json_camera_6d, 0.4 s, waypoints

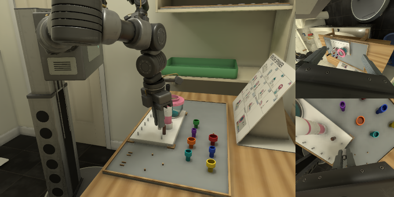R 40 82 764, 13 90 41, 54 28 -80, 12. L -44 -315 1173, -6 96 -28, 54 26 80, 110. Base. Camera 440, -2 -94 -35
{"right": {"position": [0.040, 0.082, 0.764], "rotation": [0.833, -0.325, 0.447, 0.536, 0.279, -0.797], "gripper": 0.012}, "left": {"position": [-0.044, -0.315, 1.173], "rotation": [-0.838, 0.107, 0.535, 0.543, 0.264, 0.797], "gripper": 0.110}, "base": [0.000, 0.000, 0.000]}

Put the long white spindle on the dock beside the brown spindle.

{"right": {"position": [0.047, 0.091, 0.786], "rotation": [0.833, -0.329, 0.445, 0.536, 0.280, -0.796], "gripper": 0.007}, "left": {"position": [-0.045, -0.315, 1.173], "rotation": [-0.838, 0.107, 0.535, 0.543, 0.264, 0.797], "gripper": 0.110}, "base": [0.000, 0.000, 0.000]}
